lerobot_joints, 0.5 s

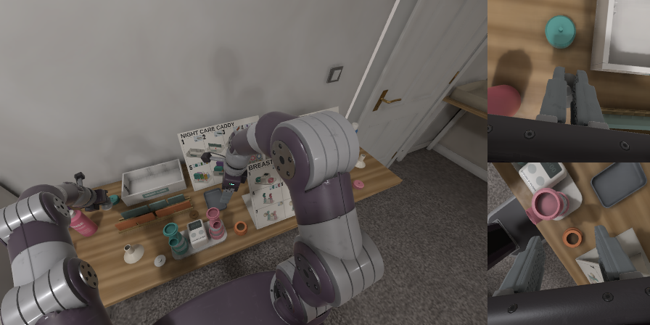R joints -2 -2 28 106 21 42 100, 406 -121 267, 10 24 -96, 92 -38 0, 58. L joints 18 63 5 64 26 24 135, 667 347 106, 47 -3 -88, -7 -100 0, 12. Torso joints 753. Base. Camera 19 -30 811, 65 -27 -71, -38 -93 0
{"right_j1.pos": -2.4, "right_j2.pos": -1.5, "right_j3.pos": 28.1, "right_j4.pos": 106.1, "right_j5.pos": 20.8, "right_j6.pos": 42.4, "right_j7.pos": 100.0, "right_grip.pos": 62, "left_j1.pos": 18.3, "left_j2.pos": 62.6, "left_j3.pos": 4.8, "left_j4.pos": 64.4, "left_j5.pos": 26.4, "left_j6.pos": 24.0, "left_j7.pos": 135.5, "left_grip.pos": 13, "t1.pos": 752.7, "forward.pos": 0.0, "left.pos": 0.0, "turn_left.pos": 0.0}

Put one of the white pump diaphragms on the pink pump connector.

{"right_j1.pos": 20.1, "right_j2.pos": -7.9, "right_j3.pos": 30.0, "right_j4.pos": 115.5, "right_j5.pos": 58.2, "right_j6.pos": 37.1, "right_j7.pos": 74.4, "right_grip.pos": 62, "left_j1.pos": 18.5, "left_j2.pos": 46.9, "left_j3.pos": 5.1, "left_j4.pos": 70.6, "left_j5.pos": 28.3, "left_j6.pos": 38.2, "left_j7.pos": 122.0, "left_grip.pos": 9, "t1.pos": 756.1, "forward.pos": 0.0, "left.pos": 0.1, "turn_left.pos": 0.0}
